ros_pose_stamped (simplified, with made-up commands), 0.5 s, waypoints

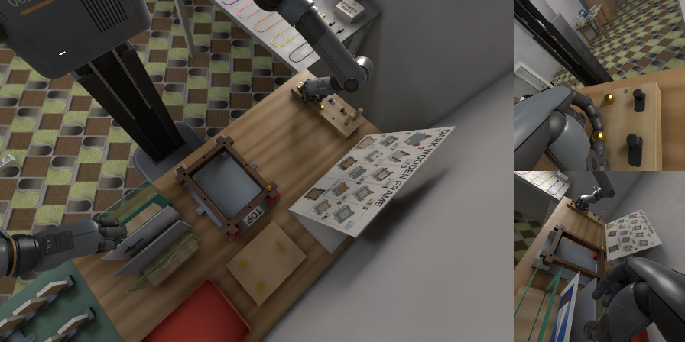R 455 -258 245, 0 1 -100, 34 94 1, 31, tips 17 23 123, 26 70 125, 6 70 124, -13 40 67. L 426 504 15, -2 -2 -100, 77 63 -3, 3, tips 17 -32 106, 25 -58 108, 6 -44 68, -13 -40 60. Base. Camera 697 -61 805, -23 26 -94, 67 74 4
right_pose: {position: {x: 0.4549, y: -0.2580, z: 0.2454}, orientation: {x: -0.171, y: -0.985, z: -0.006, w: 0.000}}
right_gripper: {position: 0.0306}
right_thumb: {thumb_x: 0.0168, thumb_y: 0.0233, thumb_z: 0.1234}
right_index: {index_x: 0.0256, index_y: 0.0703, index_z: 0.1246}
right_middle: {middle_x: 0.0056, middle_y: 0.0705, middle_z: 0.1241}
right_ring: {ring_x: -0.0131, ring_y: 0.0402, ring_z: 0.0673}
left_pose: {position: {x: 0.4255, y: 0.5044, z: 0.0154}, orientation: {x: -0.427, y: -0.904, z: 0.015, w: 0.006}}
left_gripper: {position: 0.0029}
left_thumb: {thumb_x: 0.0167, thumb_y: -0.0315, thumb_z: 0.1065}
left_index: {index_x: 0.0250, index_y: -0.0582, index_z: 0.1080}
left_middle: {middle_x: 0.0056, middle_y: -0.0438, middle_z: 0.0683}
left_ring: {ring_x: -0.0132, ring_y: -0.0403, ring_z: 0.0601}
base: {forward: 0.0000, left: 0.0000, turn_left: 0.000}

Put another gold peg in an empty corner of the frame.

right_pose: {position: {x: 0.4553, y: -0.2576, z: 0.2454}, orientation: {x: -0.171, y: -0.985, z: -0.006, w: 0.001}}
right_gripper: {position: 0.0303}
right_thumb: {thumb_x: 0.0169, thumb_y: 0.0240, thumb_z: 0.1235}
right_index: {index_x: 0.0256, index_y: 0.0709, index_z: 0.1248}
right_ring: {ring_x: -0.0131, ring_y: 0.0403, ring_z: 0.0675}
left_pose: {position: {x: 0.4251, y: 0.5009, z: 0.0373}, orientation: {x: -0.423, y: -0.906, z: 0.016, w: 0.002}}
left_gripper: {position: 0.0004}
left_thumb: {thumb_x: 0.0183, thumb_y: -0.0378, thumb_z: 0.1043}
left_index: {index_x: 0.0250, index_y: -0.0513, index_z: 0.1048}
left_middle: {middle_x: 0.0056, middle_y: -0.0448, middle_z: 0.0633}
left_ring: {ring_x: -0.0132, ring_y: -0.0413, ring_z: 0.0577}
base: {forward: -0.0008, left: 0.0000, turn_left: -0.001}
